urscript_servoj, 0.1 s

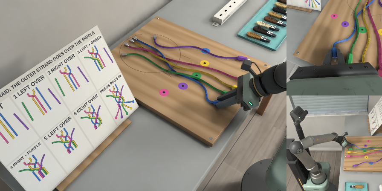R joints -57 -21 -12 135 -40 28 50, 367 224 16, 64 28 -72, 40 -92 -1, 17. Torso joints 244. Camera 184 870 751, 41 -52 -75, -79 -61 0
servoj([-0.9922, -0.3681, -0.2133, 2.3627, -0.7049, 0.4940, 0.8725])
rq_move(216)
set_torso([0.244])

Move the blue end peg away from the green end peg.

servoj([-1.0008, -0.3734, -0.2166, 2.3487, -0.6919, 0.5121, 0.8580])
rq_move(255)
